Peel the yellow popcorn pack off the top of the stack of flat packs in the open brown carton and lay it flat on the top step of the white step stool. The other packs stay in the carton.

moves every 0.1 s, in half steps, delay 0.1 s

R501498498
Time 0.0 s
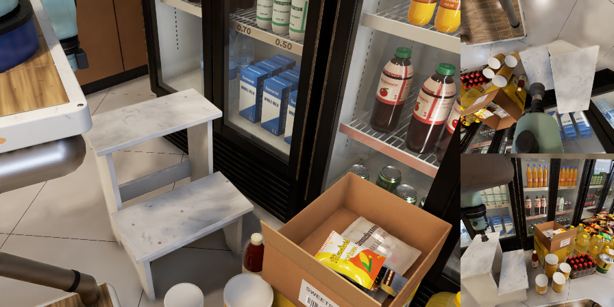C537 R413614453501600501445500583040e390473444

R504496507504502501500
R510492522510504501500
R521486537514506502500
R531480551520510504500
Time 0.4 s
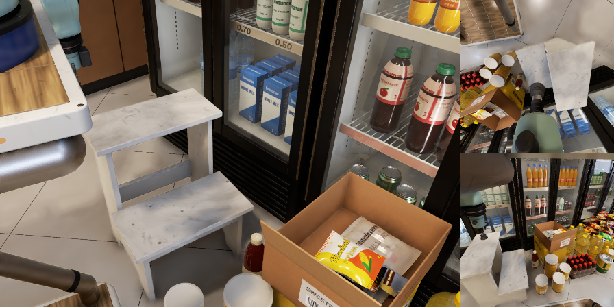C537 R415613456500600506446495584040e390473444

R545476561524514503500
R557470569529516502500
R570468568530518503500
R577468564530520503500
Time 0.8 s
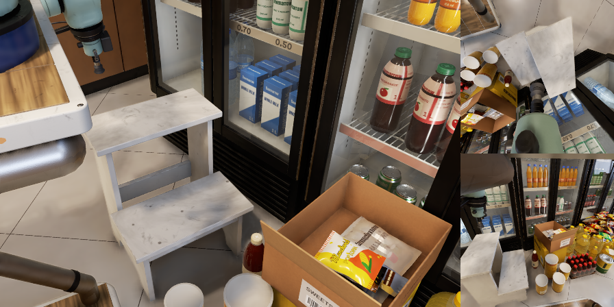C537 R426608471500597525456478587040e395471445

R585468553529522500500
R589468544527524500500
R594472533525526499500
R597474524523528498500
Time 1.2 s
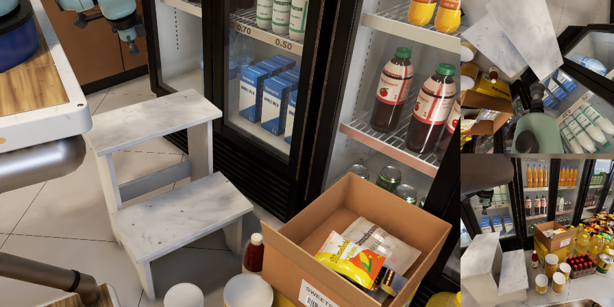C537 R445601483505590544472459587040e403471448

R600478514523530500500
R603482505520530502500
R604484493518532501500
R603488482516532503500
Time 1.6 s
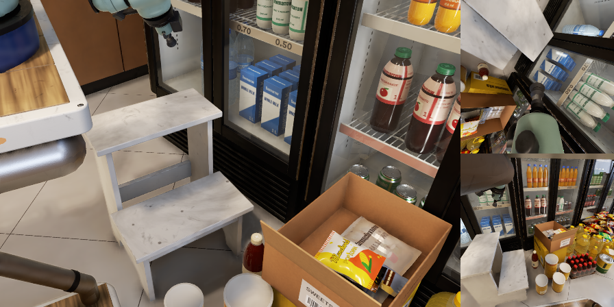C537 R468597485516582555492445583040e415473451

R601496473513534504500
R600500464513534504500
R596502457512534503500
R593504452511534505500
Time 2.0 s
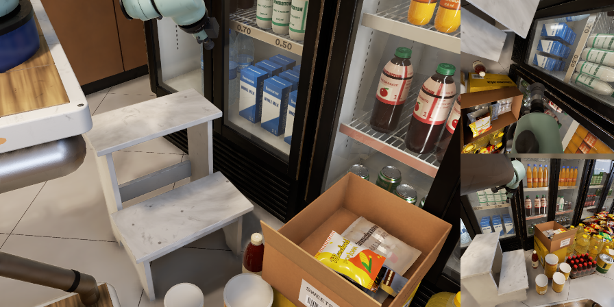C537 R491597479529576558515437576040e430476452

R590506449511534505500
R589506444509534505500
R587506442509534505500
R586508439509534505500
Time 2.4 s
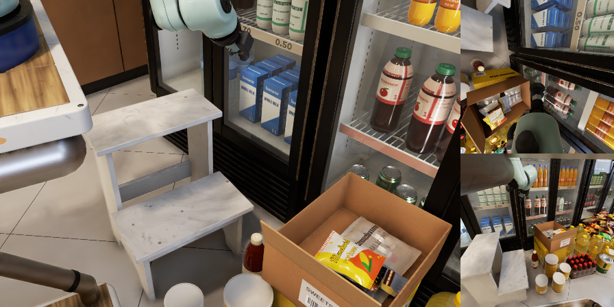C537 R512598467541573554536432564040e445479452

R585510437509534507500
R583512436507536506500
R581514436505536506500
R580518433502534507500
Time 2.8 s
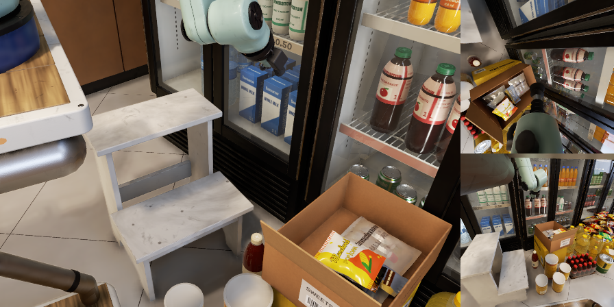C537 R531601454551573546554431548040e461483448

R576522430501534511500
R572526429501534513500
R569528426501534513500
R565532425500534515500
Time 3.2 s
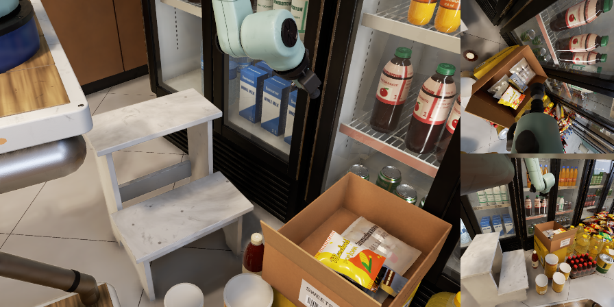C537 R548607438555577533571436531040e477487442

R559538425499532516500
R557544425499530518500
R550554427496530520500
R545562430496528522500
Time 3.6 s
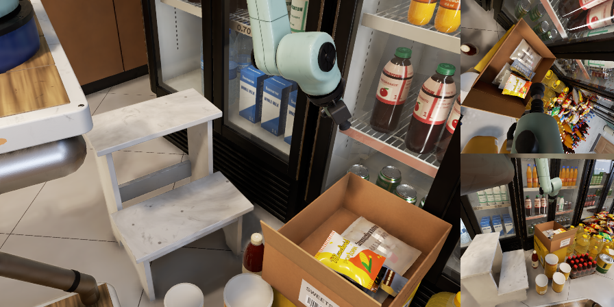C537 R561617422551584519584446512040e494492431

R538568434497526524500
R532574439499526525500
R525578441499526525500
R520580443499526527500
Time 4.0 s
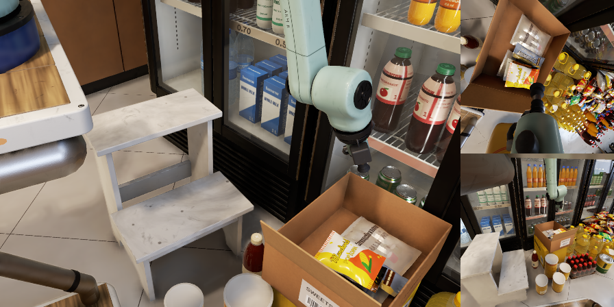C537 R570634407537592508593463494040e509502417

R515578446499524527500
R513578448501524525500
R508568452502522523500
R503554459503518520500
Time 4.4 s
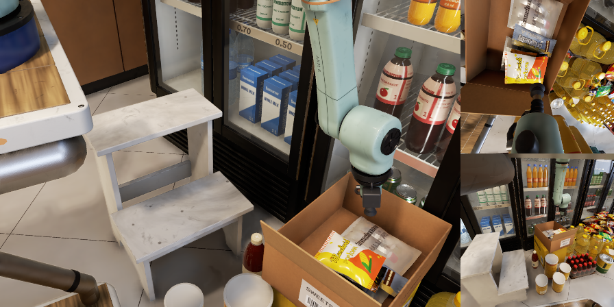C537 R573652395519598502595482476040e519517398

R501538469502514515500
R500526477501510511500
R499512487501506504500
R499502496
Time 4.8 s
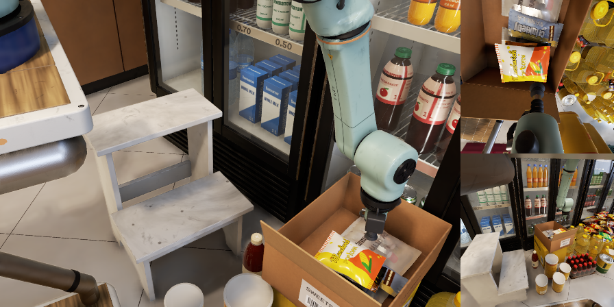C537 R574660389509600502594492467040e522528386

hold
R498498499500500500500
hold
R493504504
R486512513
R480524517500498500500
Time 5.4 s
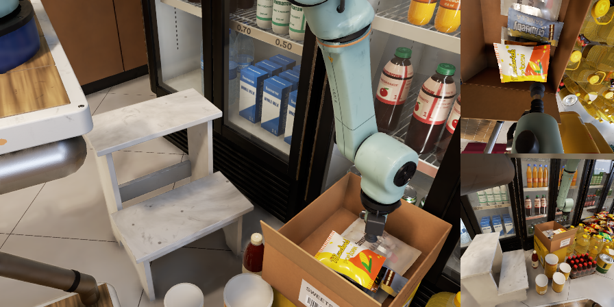C537 R573661389509600502594493466040e522529385

R476534520502498501460
R478542519502500501500
R483548514
R490544507500502500500
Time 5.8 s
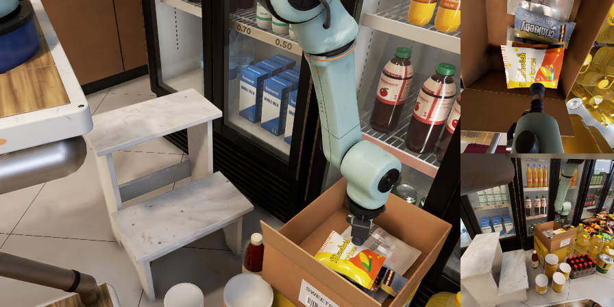C537 R569668393508600503594493467040e519537387

R494534505
R498524501
R496516499
R498510499
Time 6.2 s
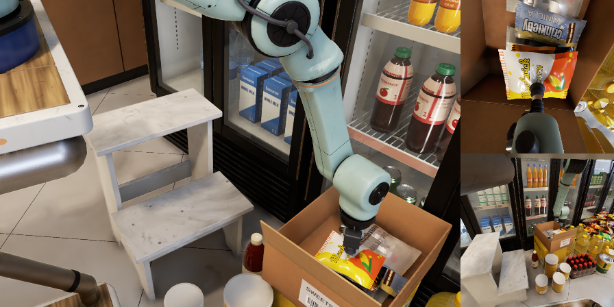C537 R567677394508600502594494466000e514547386

R500506500
R500502500
hold
hold
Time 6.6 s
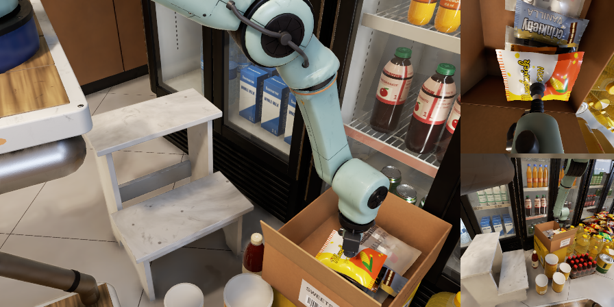C537 R567679394508600503594494466000e513550386

R498490499
R498478499
R499462502
R497446503
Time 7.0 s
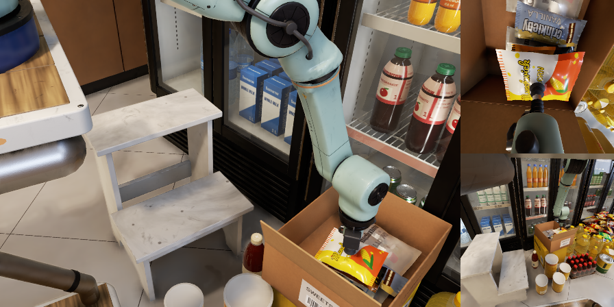C537 R567676394508600503594493466000e514547387

R491430510500498500500
R480420517501494498500
R466416532503492490500
R452418544507488483500
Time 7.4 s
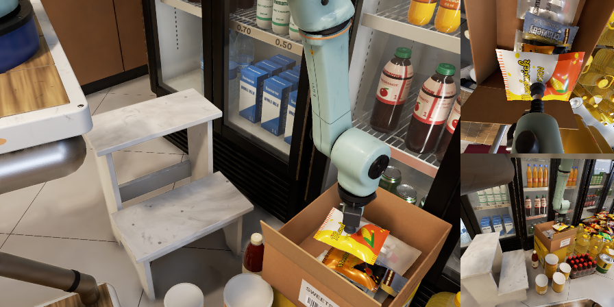C537 R564660398510599504595492469000e519528392

R441430554509486477500
R435442560510484474500
R432454562513482470500e447460583
R435464560515482469500
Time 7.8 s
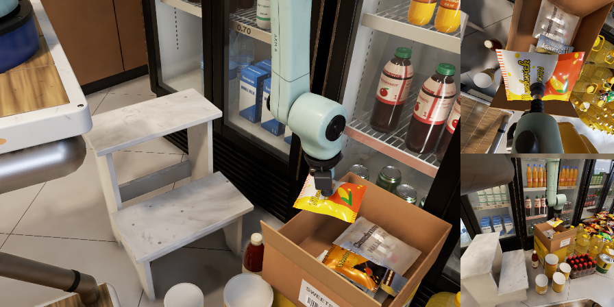C537 R551646410527595513595476478000e512510411

R437470559517482471500
R435474560517482471500
R432478564518480474500
R429482567517478476500
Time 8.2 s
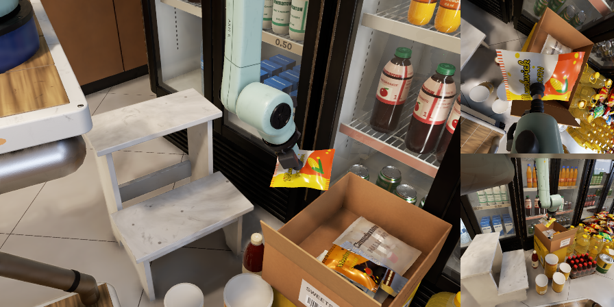C537 R536640424544585529590458487000e501507425

R424484570517478478500
R421484573516476482500
R420486575512476489500
R420488575506476493500
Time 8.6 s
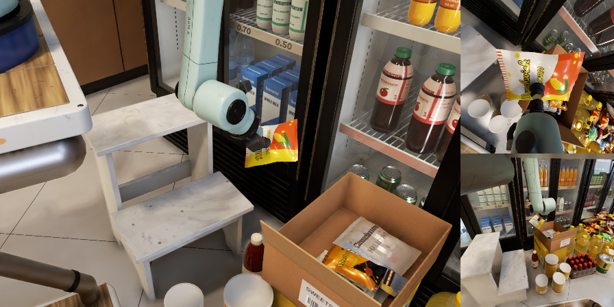C537 R520636439549573547584446497000e488509436

R420490575503476497500
R420492575500474500500
R420494575497474503500
R420496575493476504500e449480525
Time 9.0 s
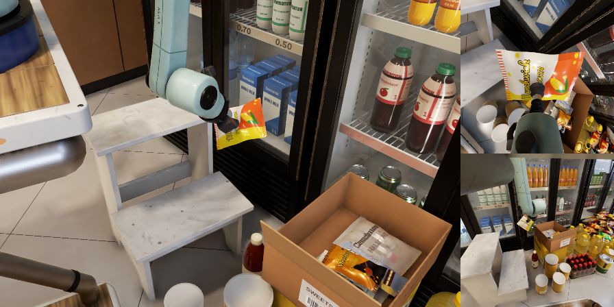C537 R502635456540572557582444513000e475508444

R420496575487478509500e447474524
R421498573480478513500e441470525
R426500568473478513500e438470522
R430502563471480513500
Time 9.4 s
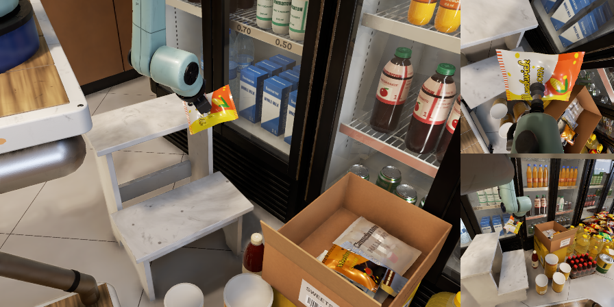C537 R484635473525581553582453533000e462502450

R434502562469482512500
R437504561468484511500
R435504560468484511500
R433506560468484510500
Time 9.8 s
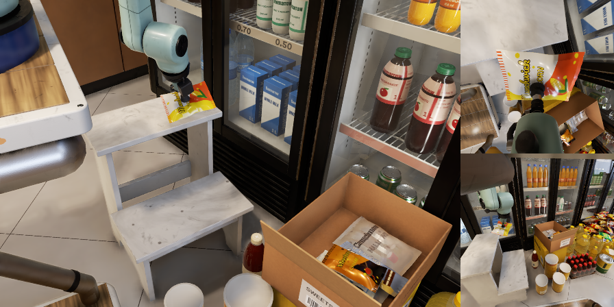C537 R470636487511593535579471553000e447499454

R432510562467484507500
R427514564467484507500
R426520568474484505500
R427528566480484503500
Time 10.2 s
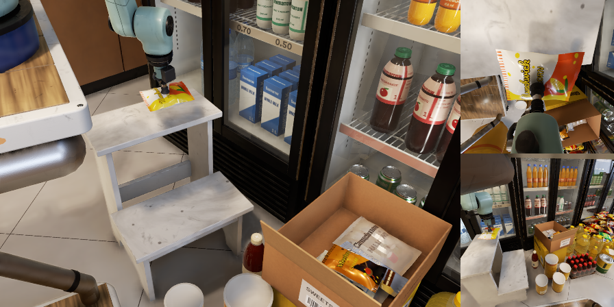C537 R454639502502599511573491568000e432506455

R441538552487488502500
R463542535496492501500
R482538518
R493530504
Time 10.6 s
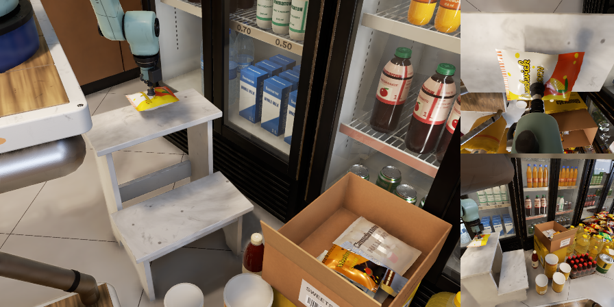C537 R443647512501600503567497574000e425524453

R498516499
R500504500
hold
hold
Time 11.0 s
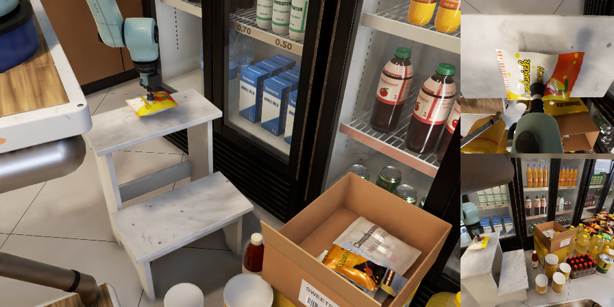C537 R443651512501600504567497574000e425530452

hold
hold
hold
R501496498
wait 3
R498504501
R494512505
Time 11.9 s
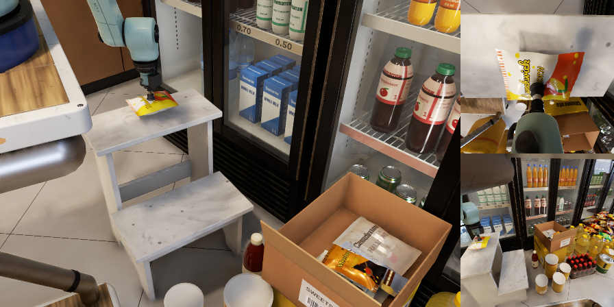C537 R443651512501600504567497574000e425530452

R494518507
R497522503
R499518502
R500512500
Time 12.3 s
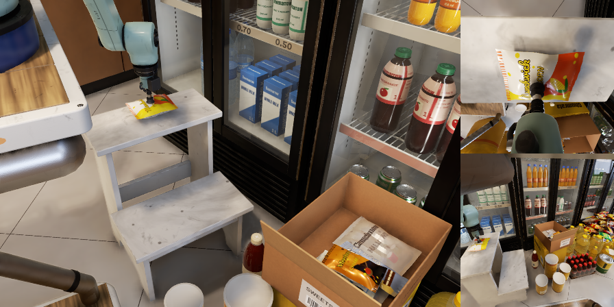C537 R442655513501600503567497574000e426536449

R500506500
R499504498500500500530
hold
hold
